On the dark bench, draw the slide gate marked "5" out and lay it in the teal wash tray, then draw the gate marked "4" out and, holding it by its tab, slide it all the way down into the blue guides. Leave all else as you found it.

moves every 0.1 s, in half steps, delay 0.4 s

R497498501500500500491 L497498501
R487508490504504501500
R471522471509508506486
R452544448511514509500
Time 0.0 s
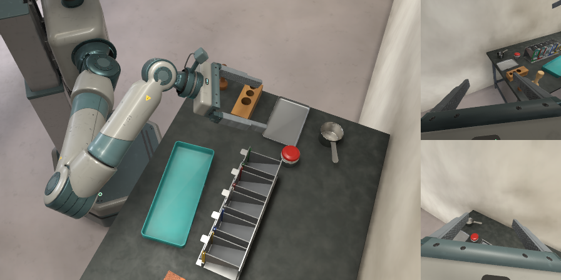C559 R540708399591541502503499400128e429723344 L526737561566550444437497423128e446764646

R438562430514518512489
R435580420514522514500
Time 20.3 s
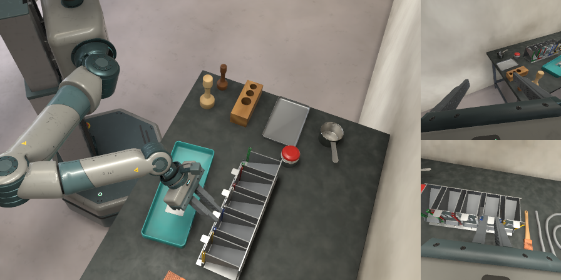C559 R515781355560576476462500407019e393720349 L526736561566550444437497423128e447764646

hold
hold
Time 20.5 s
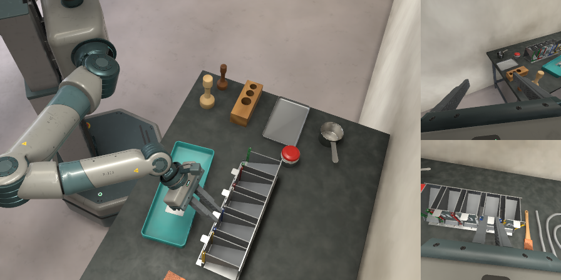C559 R515781355560576476462500407019e393720349 L525736561566550444437497423128e446764646

R497496501500500500507
R497476501
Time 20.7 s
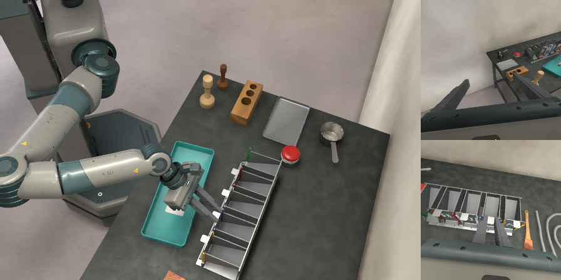C559 R515781355560576476463500407033e393720349 L526737561566550444437497423128e446764646

R495450502500500500517
R490418503e491472511
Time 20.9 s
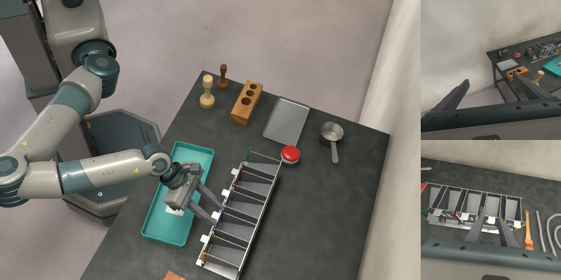C559 R515781355560576476463500407039e393720349 L526737561566550444437497423128e446764646

R488396504500500500518e490468513
R490386504e492466514
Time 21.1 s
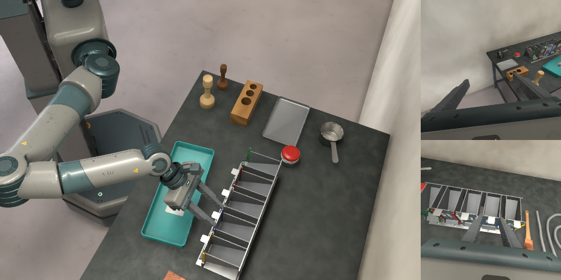C559 R515780355560576476463500407047e393719349 L526737561566550444437497423128e447764646

R490390504500500500508e494460515
R492410503e500470511
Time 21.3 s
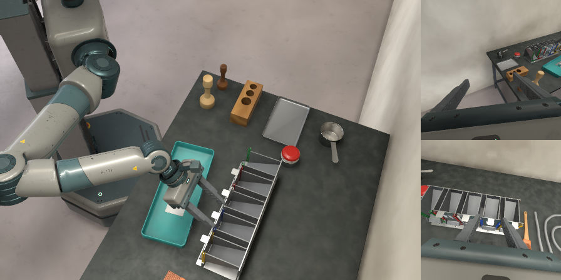C559 R515774355560576476463500407064e392716350 L526737561566550444437497423128e447764646

R494432504
R497460501
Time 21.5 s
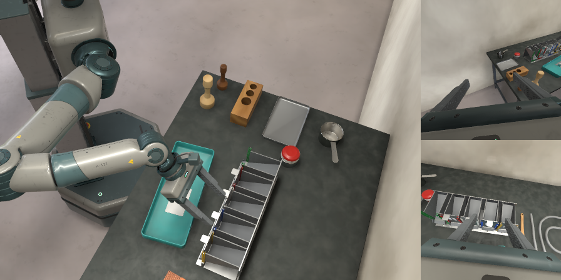C559 R514764355560576476463500407082e391713351 L526736561566550444437497423128e447764646

R497482501
hold
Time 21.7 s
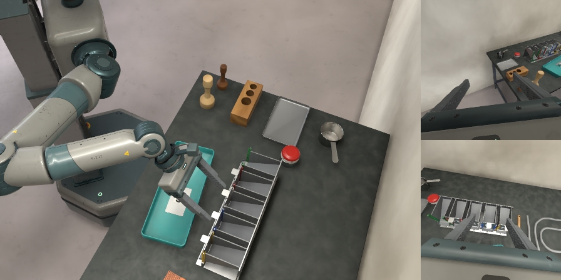C559 R513755356560576476463500407089e390710353 L526736561566550444437497423128e447764646

hold
hold
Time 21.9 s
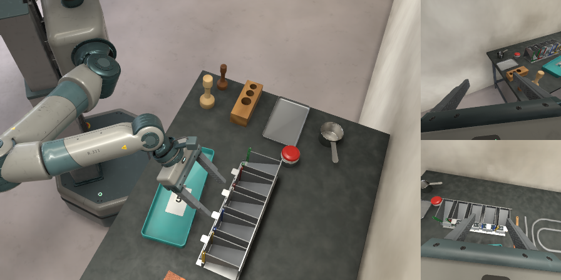C559 R513750356560576476463500407089e390709353 L526736561566550444437497423128e447764646

hold
hold
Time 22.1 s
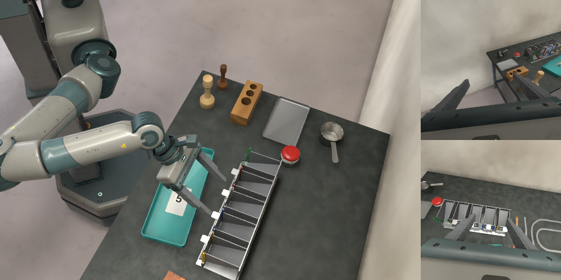C559 R513750356560576476463500407089e390709353 L526736561566550444437497423128e447764646

hold
hold
